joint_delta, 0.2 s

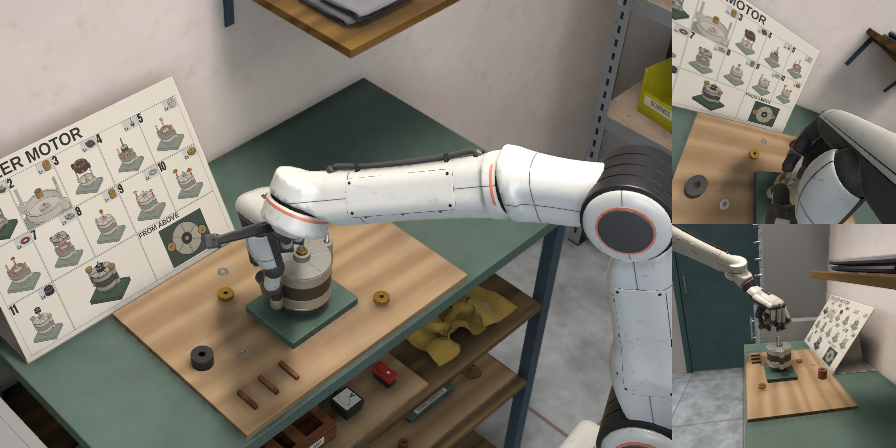R joints -17 8 106 -56 55 61, 648 78 157, 3 -1 -100, 82 -57 3, 7, tips 25 46 154, 25 87 156, 9 61 105, -14 57 93, -30 55 84. Torso joints 411. Camera -165 944 1325, 46 -59 -67, -78 -63 2

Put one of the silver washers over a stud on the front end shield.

R466547469455579591499t501501500i500500500m500500500r500500500l500500500
